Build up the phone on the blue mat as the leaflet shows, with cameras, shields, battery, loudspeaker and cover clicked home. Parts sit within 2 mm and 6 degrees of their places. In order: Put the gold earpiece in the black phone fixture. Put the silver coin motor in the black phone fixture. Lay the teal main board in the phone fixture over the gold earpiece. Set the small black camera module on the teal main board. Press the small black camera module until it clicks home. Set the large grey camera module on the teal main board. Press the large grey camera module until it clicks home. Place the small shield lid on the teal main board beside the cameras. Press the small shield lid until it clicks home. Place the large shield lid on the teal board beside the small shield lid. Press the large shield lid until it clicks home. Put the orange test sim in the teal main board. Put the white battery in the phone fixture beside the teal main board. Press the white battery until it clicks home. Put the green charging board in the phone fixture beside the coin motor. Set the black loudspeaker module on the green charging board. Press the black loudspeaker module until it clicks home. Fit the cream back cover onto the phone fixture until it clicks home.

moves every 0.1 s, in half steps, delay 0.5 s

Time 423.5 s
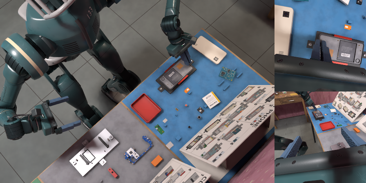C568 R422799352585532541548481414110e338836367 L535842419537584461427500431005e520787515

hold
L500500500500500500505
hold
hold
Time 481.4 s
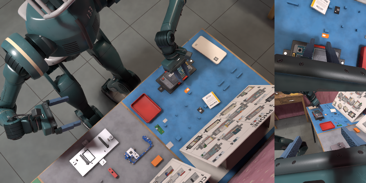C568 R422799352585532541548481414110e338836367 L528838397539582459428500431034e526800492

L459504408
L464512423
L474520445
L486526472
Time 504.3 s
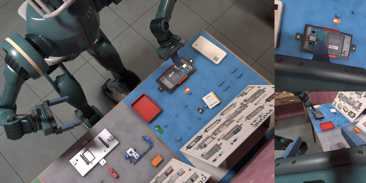C568 R422799352585532541548481414110e338836367 L524840415539583460428500431000e521793510

L523502461525500521500
L524504459527500521500
L523504461527500521500
L524504459525500521500
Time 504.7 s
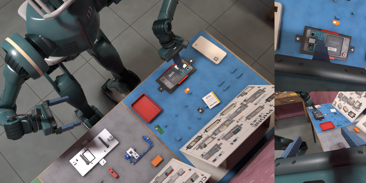C568 R422799352585532541548481414110e338836367 L526839413535586464428500431000e522794508

L523504461525500521500
L521508463525500521500
L516516470520500517500
L514526477515500511500
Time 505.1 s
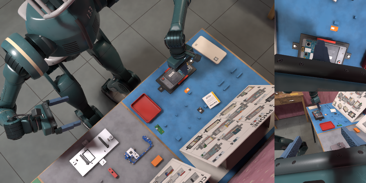C568 R422799352585532541548481414110e338836367 L531839405521596481428502431000e527797492

L508528488
L504524495
L502514501
hold
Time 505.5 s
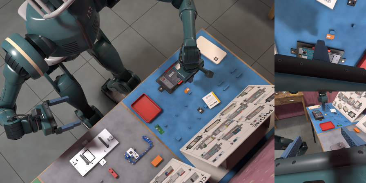C568 R422799352585532541548481414110e338836367 L535841397505600498427503432000e528797474

hold
hold
L500502500
L497506501
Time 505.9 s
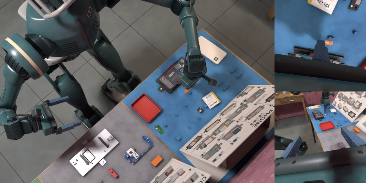C568 R422799352585532541548481414110e338836367 L536846395502600503427504432000e527798467

L497508501
L499508502
L500508500
L500508500502498501500
L500508500
L500508500500500500500
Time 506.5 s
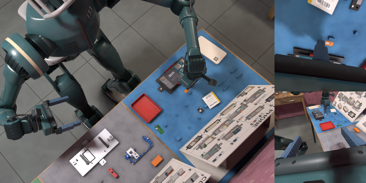C568 R422799352585532541548481414110e338836367 L536846395502600503427504432000e527798467

L500506500
L500504500
L500506500
hold
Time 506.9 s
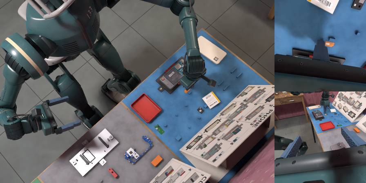C568 R422799352585532541548481414110e338836367 L536848395502600503427504432000e527799467

hold
L499504497
L496504494
L489504490500498500500
L482504484500492500500
L477504482499484502500
L477504482500474500500
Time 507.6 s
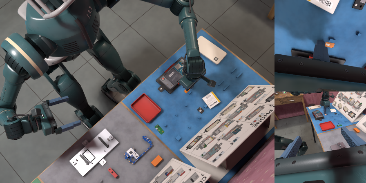C568 R422799352585532541548481414110e338836367 L536849395502600503427504431000e527799467

L478506484500466500500
L477506482500464500500
L479506480502464501500
L480506479502464501500
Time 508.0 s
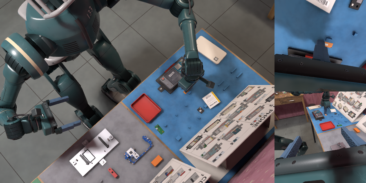C568 R422799352585532541548481414110e338836367 L534849393502600504430504429000e527800466

L482506477500464500500
L482506477500464500500
L484506478500464500500
L483506474500464500500
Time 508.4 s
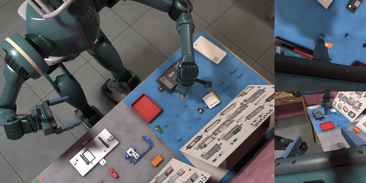C568 R422799352585532541548481414110e338836367 L530849390501600504446504416000e525801462

L487506475502464501500
L490506473502464501500
L492506472500464500500
L492506472500464500500
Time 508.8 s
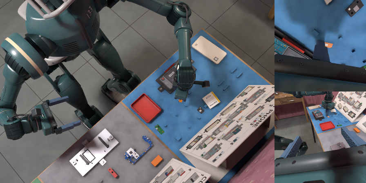C568 R422799352585532541548481414110e338836367 L526849384500600504472504404000e524803457

L496506473500468500500
L501506473500478500500
L505506472500496500500
L507506471500516500500
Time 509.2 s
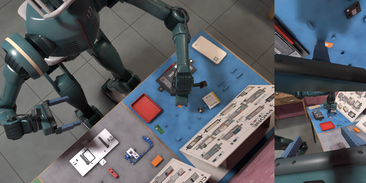C568 R422799352585532541548481414110e338836367 L524849379500600505498505400000e521804451

L509506473502530501500
L507506473502536501500
L505506472500536500500
L505506472500536500500
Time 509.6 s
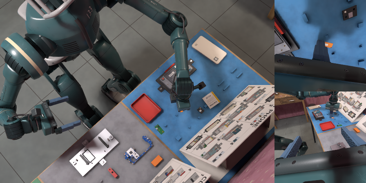C568 R422799352585532541548481414110e338836367 L523849373499600504516504401000e519803446

L502506473500536500500
L501506471500536500500
L499506472500536500500
L497506472500536500500
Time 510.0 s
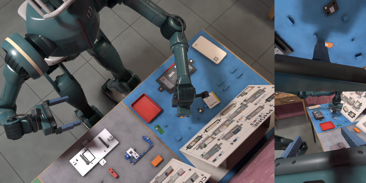C568 R422799352585532541548481414110e338836367 L525849368499600505498505400000e517801440

L494506473500536500500
L492506472500536500500
L492506472500536500500
L490506473502536501500
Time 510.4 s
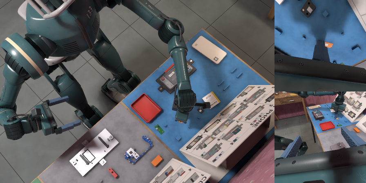C568 R422799352585532541548481414110e338836367 L525849361500600504470504405000e515798434

L485506474502534501500
L482506473500528500500
L477508474500520500500
L473508472
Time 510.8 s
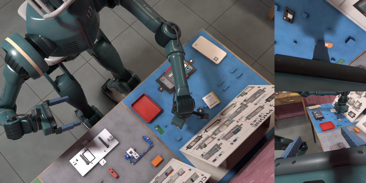C568 R422799352585532541548481414110e338836367 L524849355501600503447504416000e511795428

L465508465
L463506465
L468506470
L469506473
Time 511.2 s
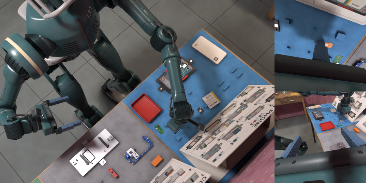C568 R422799352585532541548481414110e338836367 L521849350502600504430504429000e507792422

L472506476
L476506477
L481506481
L485506487
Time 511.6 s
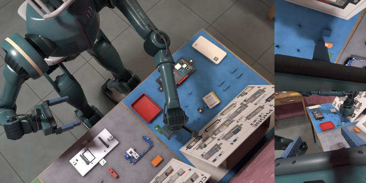C568 R422799352585532541548481414110e338836367 L515849344502600504428504431000e500790416

L489506490
L490506492
L491506495
hold
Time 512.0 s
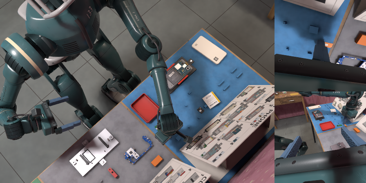C568 R422799352585532541548481414110e338836367 L510849338502600503428503431000e492788410

L501506503
L508506507
L511506510
L511506510501500498500
